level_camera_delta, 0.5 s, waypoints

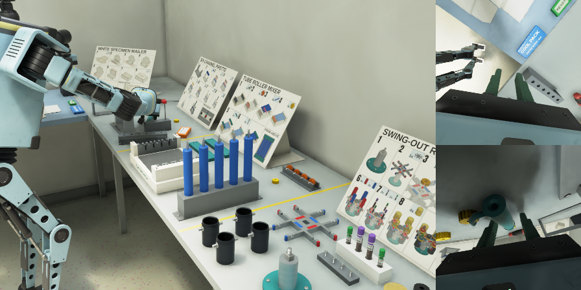R -341 689 2035, -9 70 71, -99 -12 -1, 48. L -748 514 2108, -1 100 0, 65 1 76, 30. Base. Camera 1508, 0 38 93, 100 0 0

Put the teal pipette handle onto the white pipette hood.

R500500500500499499452 L500500500501501499500 B500500500
